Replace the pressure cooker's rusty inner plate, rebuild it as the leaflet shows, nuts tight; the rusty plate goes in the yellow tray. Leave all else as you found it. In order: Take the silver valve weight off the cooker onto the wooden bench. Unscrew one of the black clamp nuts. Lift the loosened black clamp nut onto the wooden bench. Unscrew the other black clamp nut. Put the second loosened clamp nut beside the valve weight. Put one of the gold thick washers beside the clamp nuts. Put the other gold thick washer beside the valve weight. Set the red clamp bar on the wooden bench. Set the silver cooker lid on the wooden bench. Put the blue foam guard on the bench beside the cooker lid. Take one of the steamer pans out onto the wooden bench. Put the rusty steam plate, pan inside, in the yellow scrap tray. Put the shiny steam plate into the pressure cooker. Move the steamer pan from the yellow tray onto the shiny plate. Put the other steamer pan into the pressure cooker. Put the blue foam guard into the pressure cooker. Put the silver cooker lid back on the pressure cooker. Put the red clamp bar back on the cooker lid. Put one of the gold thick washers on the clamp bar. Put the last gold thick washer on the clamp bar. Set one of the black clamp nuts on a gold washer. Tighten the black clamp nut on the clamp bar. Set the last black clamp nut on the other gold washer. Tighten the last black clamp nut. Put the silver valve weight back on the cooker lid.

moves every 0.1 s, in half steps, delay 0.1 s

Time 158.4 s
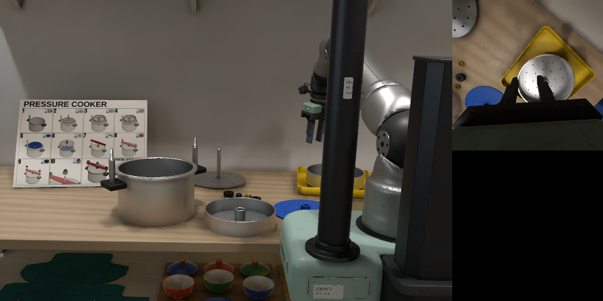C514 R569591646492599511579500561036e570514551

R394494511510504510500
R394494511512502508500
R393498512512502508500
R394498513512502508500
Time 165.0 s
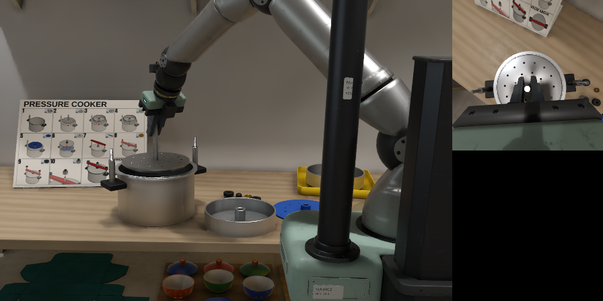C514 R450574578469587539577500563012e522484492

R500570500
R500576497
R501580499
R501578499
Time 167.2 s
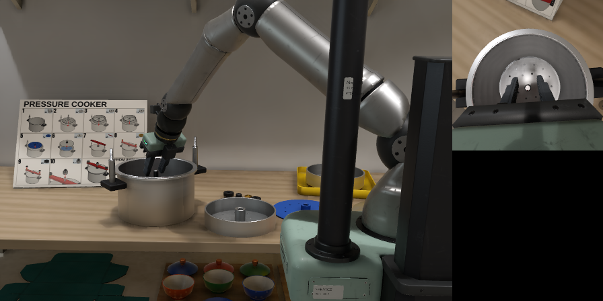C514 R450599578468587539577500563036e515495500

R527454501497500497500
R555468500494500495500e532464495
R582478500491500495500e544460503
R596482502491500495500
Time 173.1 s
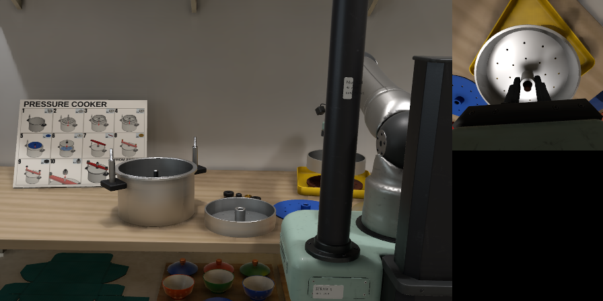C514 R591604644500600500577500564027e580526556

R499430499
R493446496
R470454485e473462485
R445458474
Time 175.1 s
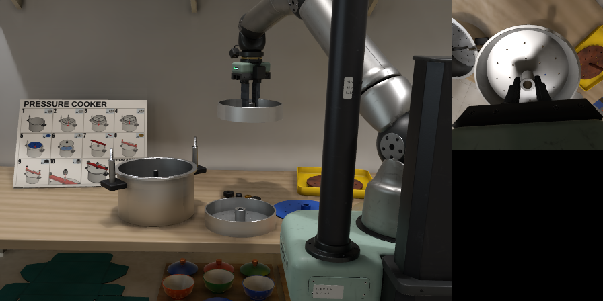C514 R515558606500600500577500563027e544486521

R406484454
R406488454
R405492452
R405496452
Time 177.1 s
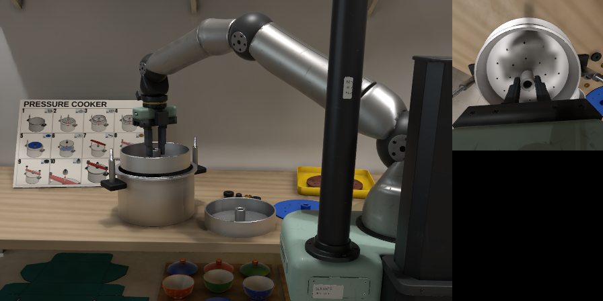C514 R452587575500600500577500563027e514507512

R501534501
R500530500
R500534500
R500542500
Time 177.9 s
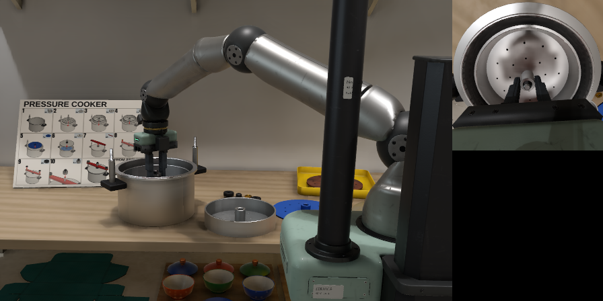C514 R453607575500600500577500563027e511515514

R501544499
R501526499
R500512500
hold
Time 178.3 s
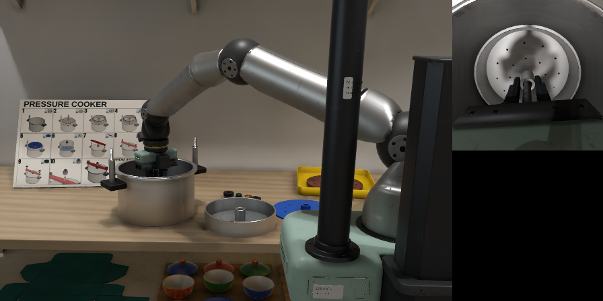C514 R453617575500600500577500564027e508520515

hold
R500500500500500500517
hold
hold
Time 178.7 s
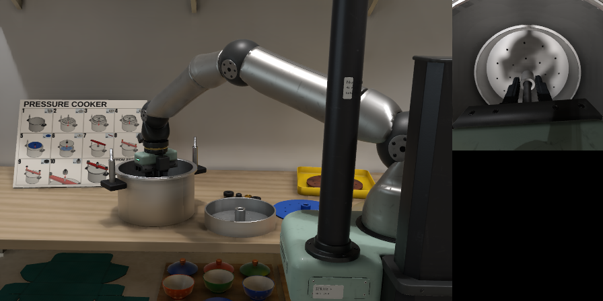C514 R453618575500600500577500564044e508521515

hold
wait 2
R500470500
R500436500
R500408500
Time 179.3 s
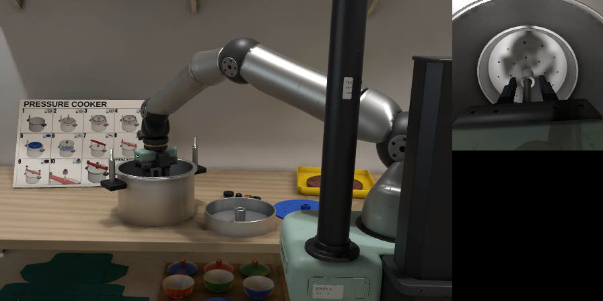C514 R453613575500600500577500563044e509519515

R501402499500500500500
R503414500
R507436498
R532456492
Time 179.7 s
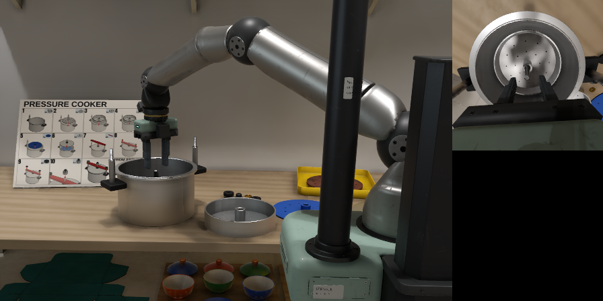C514 R453594575500600500577500563044e512509512

R563468482
R588476476
R601486471
R605494470e550430467
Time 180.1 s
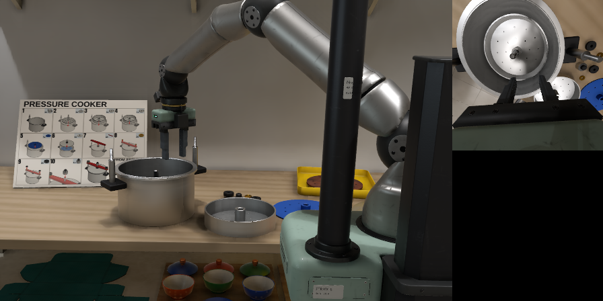C514 R468588571500600500577500563044e520495508

R605504470500498500500e547440470
R602516470
R602528473
R593546474
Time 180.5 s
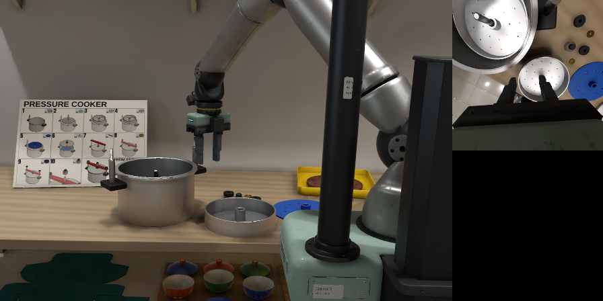C514 R491590564499600500577500564044e531481501

R583564476
R566580482
R548588487
R527580492
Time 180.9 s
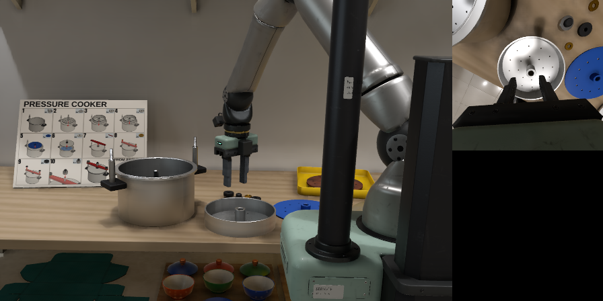C514 R508605559499600500577500564044e536479504

R511562497
R504534498
hold
R500500500
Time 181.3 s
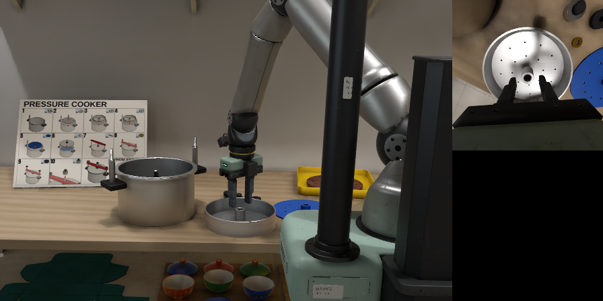C514 R511616559500600500577500564044e534484510

hold
hold
hold
R500512500
R500526500
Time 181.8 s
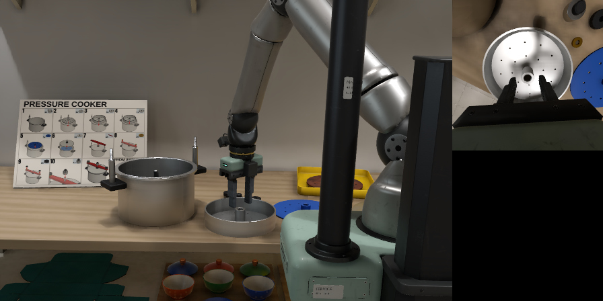C514 R511616559500600500577500564044e533484510

R500530500
R500526500
R500516500
R500508500
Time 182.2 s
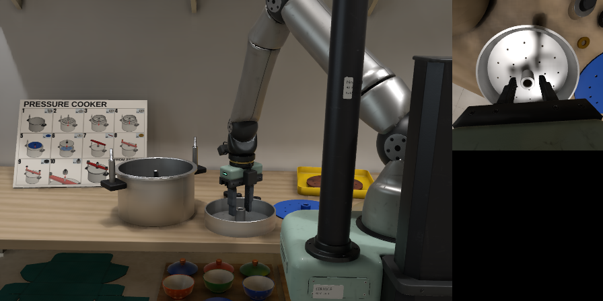C514 R511622559500600500577500564044e532488513

hold
hold
R500500500500500500460
R500500500500500500460
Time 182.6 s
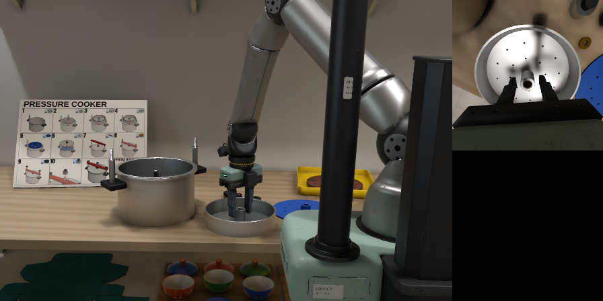C514 R511623559500600500577500564038e532488514

R500500500500500500473
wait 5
R500472500
R500444500
R500426500e516460460
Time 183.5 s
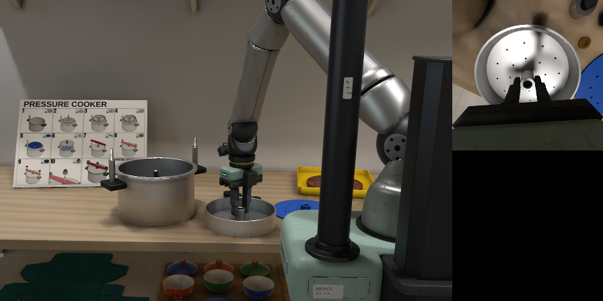C514 R510621559500600500577500564027e532487513

R499418501
R499414501
R500412500
R490412496
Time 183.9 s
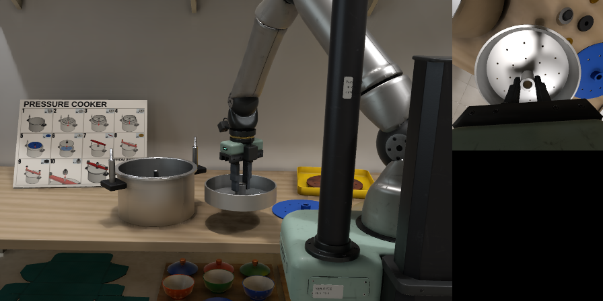C514 R510603559499600500577500564027e537478504

R477412495
R450424492
R425440490
R405460493
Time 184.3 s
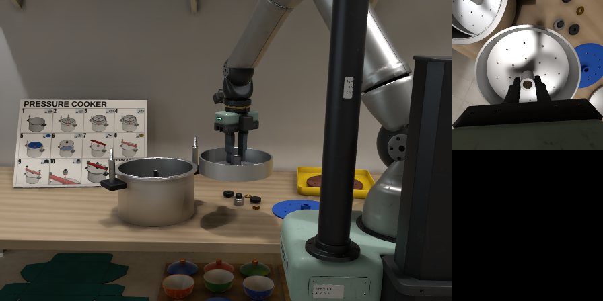C514 R505585558500600500577500564027e542471496

R400478502
R399492512500500500500e442542509
R399500520
R401508530
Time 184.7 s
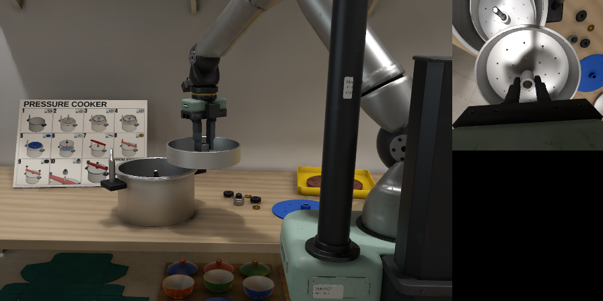C514 R483579558500600500577500564027e533477496

R407514544
R413522552
R421526558
R441528549
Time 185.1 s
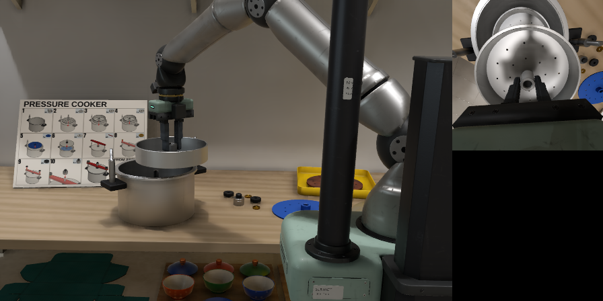C514 R462582566501600500577500564027e520493504

R460526537501502501500
R481514520
R495504509
hold
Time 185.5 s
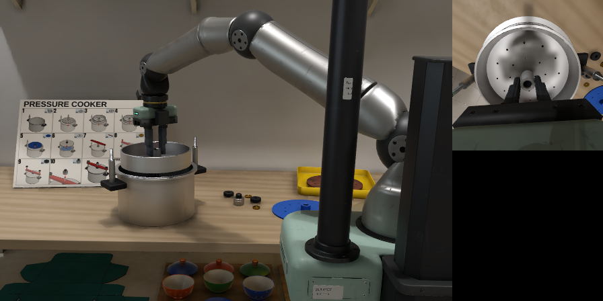C514 R453587575500600500577500563027e514506511

hold
R500514500
R500528500
R500532500
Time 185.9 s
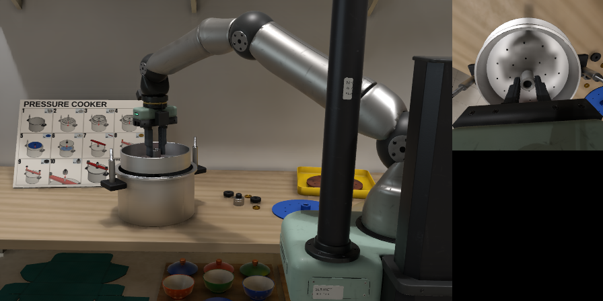C514 R453588575500600500577500563027e514507512

R501530499
R501532499
R500536500
R500546500
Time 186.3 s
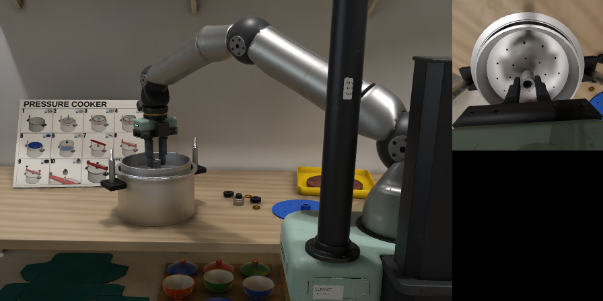C514 R453596575500600500577500563027e512509512

R500552500
R500542500
R500526500
hold
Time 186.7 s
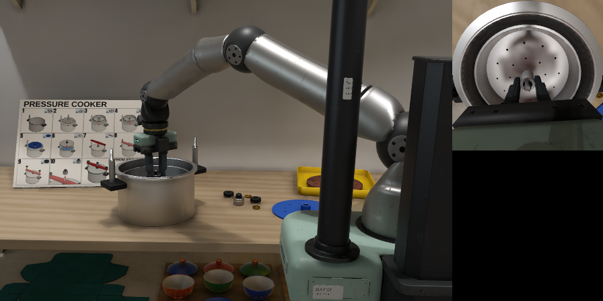C514 R453606575500600500577500563027e511514514

R500502500
hold
hold
R500500500500500500517
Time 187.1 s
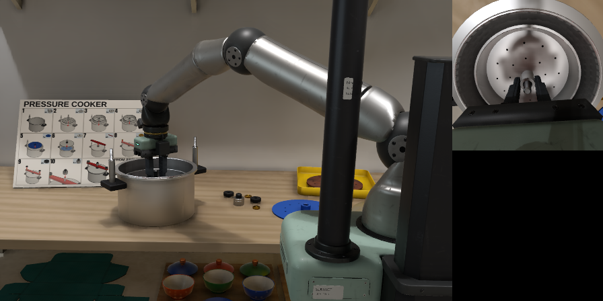C514 R453607575500600500577500563027e511514514

hold
hold
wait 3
R500472500
R500442500
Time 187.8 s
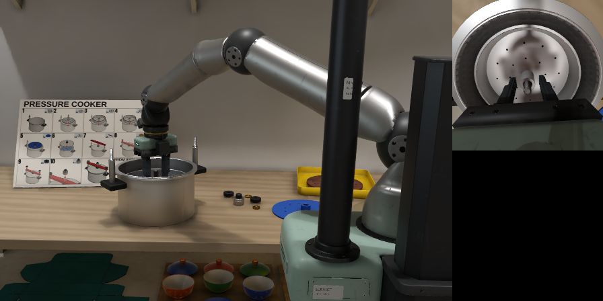C514 R453607575500600500577500563044e511514514

R501428499e507470487
R508432500
R535444503
R567458508
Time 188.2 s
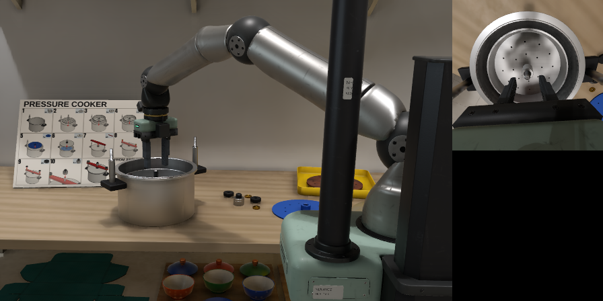C514 R453594575500600500577500563044e513508512

R588474508
R596488508
R602496508
R602504508499498499500
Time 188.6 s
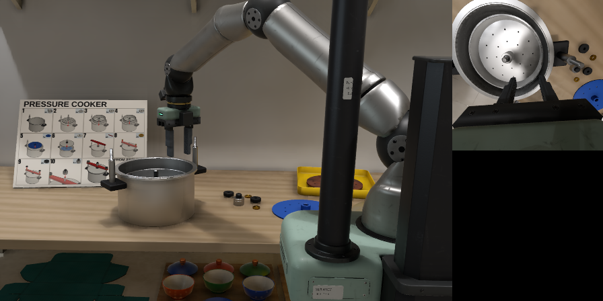C514 R471587576500600500577500563044e522494510

R602508508
R601512509e537468499
R602514508
R599518508
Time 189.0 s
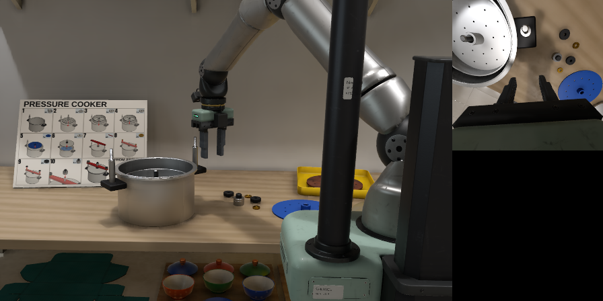C514 R494589578500600500577500564044e532485510

R601520509
R599524508
R599528508
R598530509
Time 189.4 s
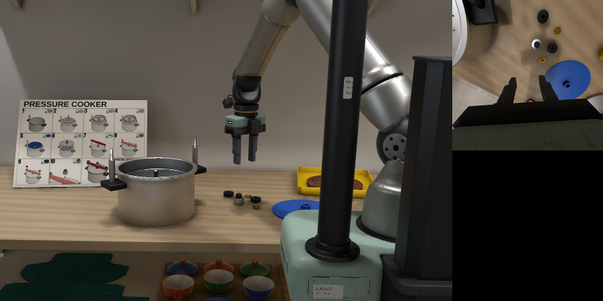C514 R516593580500600500577500564044e541481512

R596532508
R595538507
R591544508e528510529
R587550507e525516535
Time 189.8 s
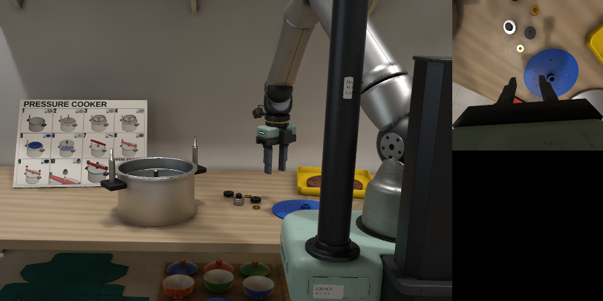C514 R537601582500600500577500564044e550480517

R579560506e527522542
R571568506
R547564503
R524552501
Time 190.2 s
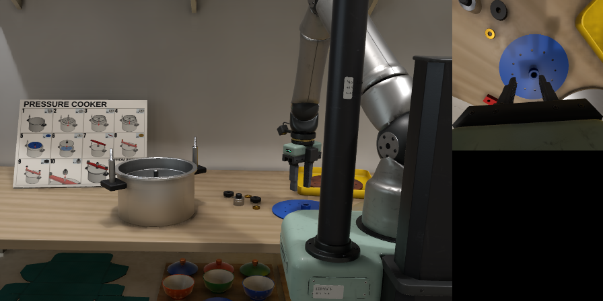C514 R555614583500600499577500564044e556485527

R508530500
hold
hold
hold
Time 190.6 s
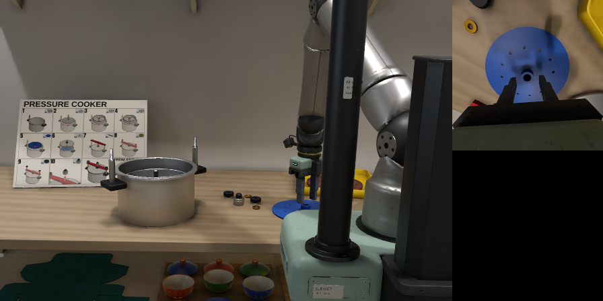C514 R558621583500600500577500564044e557489531

R499512501
R499526501
R500530500
R499526499
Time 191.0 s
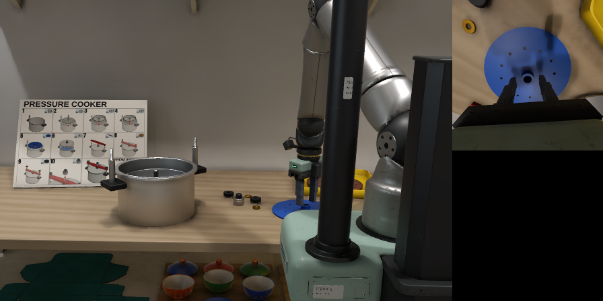C514 R558624584500600500577500564044e557491533

R500516500
R501508501
hold
hold
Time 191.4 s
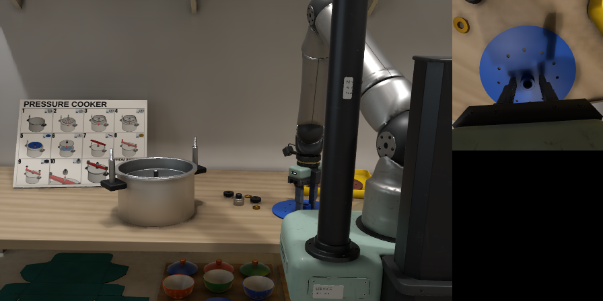C514 R558628584500600500577500564044e557493535

R500500500500498500497
hold
R500500500500500500497
hold
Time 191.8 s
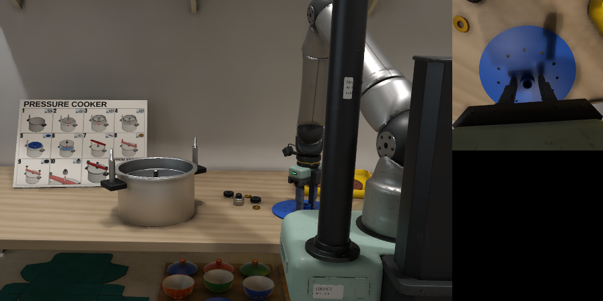C514 R558628584500600500576500565038e557493535

R500500500500500500497
hold
R500500500500500500497
hold
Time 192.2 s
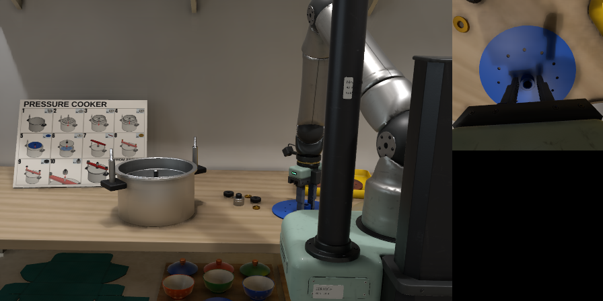C514 R558628584500600500576500565032e557493535

R500500500500500500497
hold
R500500500500500500497
hold
R500500500500500500497
hold
R500500500500500500497
R500500500500500500497
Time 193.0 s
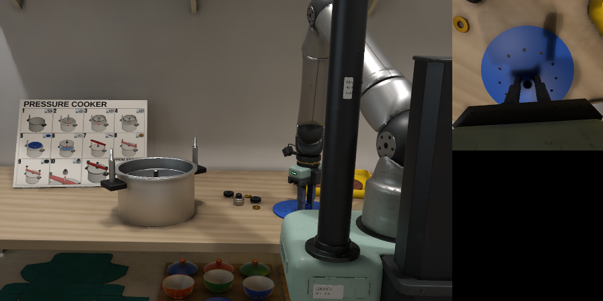C514 R558628584500600500576500565026e557493535

hold
R500500500500500500497
hold
R500494500500500500497
R497470497
R490442496500500500497
R474422490
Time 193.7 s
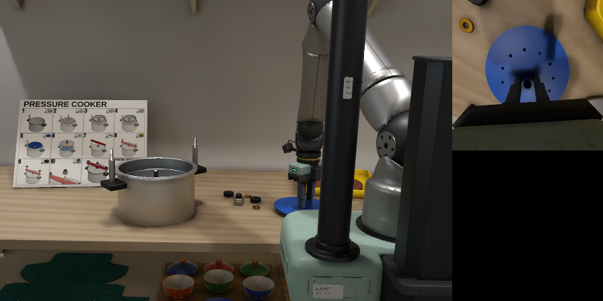C514 R558624583500600500576500565024e557491533

R456416483500500500497
R444416478
R437422477500500500497e474462437
R430428478
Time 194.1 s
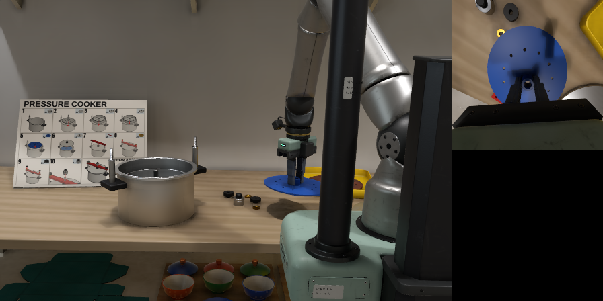C514 R548605579500600500576500565023e554481521

R424432478500500500497
R423434480
R420436480500502500497
R417440483
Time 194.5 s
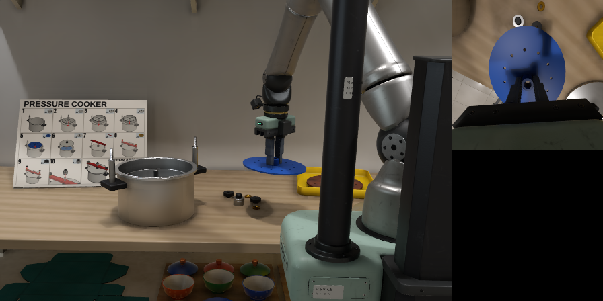C514 R531590575500600500577500564022e550474509

R417444483499500501497
R412446486
R409450489
R409454492499500499497
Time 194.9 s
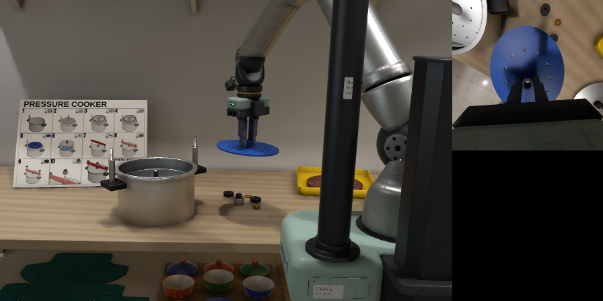C514 R512578571499600500577500564021e546472502

R408456493
R404462498e457520496
R401468500501500501497
R398476503
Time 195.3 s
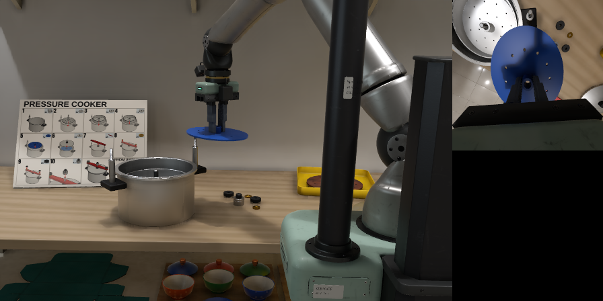C514 R491569570500600500577500564021e539475500

R400484508
R400498510
R400512513500500500497
R410536514
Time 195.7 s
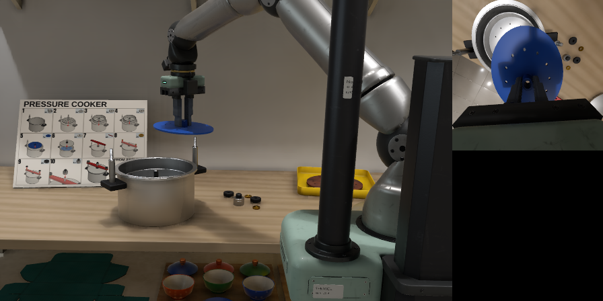C514 R469567572500600500577500564020e527485504

R423558515
R445580512
R466590510
R485582505
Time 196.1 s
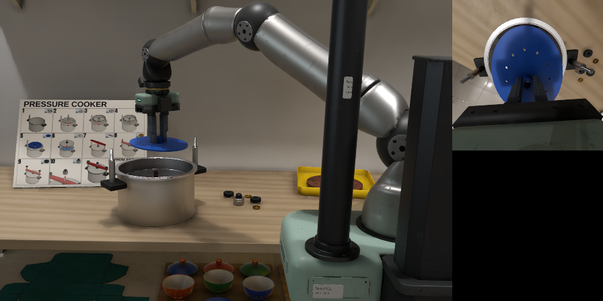C514 R454581574501600500577500564020e516502511

R496562502
R500534500
hold
hold
